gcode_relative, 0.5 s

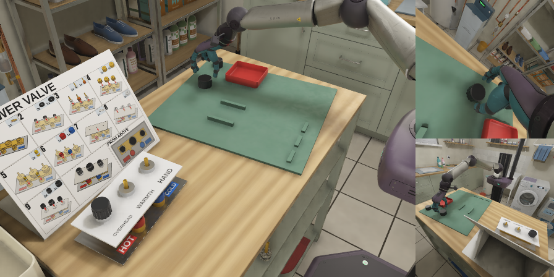R 801 -94 928, 0 0 -100, 100 9 0, 64, tips 15 7 124, 24 86 125, 7 86 125, -10 40 66, -21 39 59. Base. Camera 117 830 1577, 45 -62 -64, -81 -59 0

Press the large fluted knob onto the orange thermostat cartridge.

G91 G1 X0.3 Y-0.8 Z-20.3 A0.0 B0.0 C0.0 S63.9
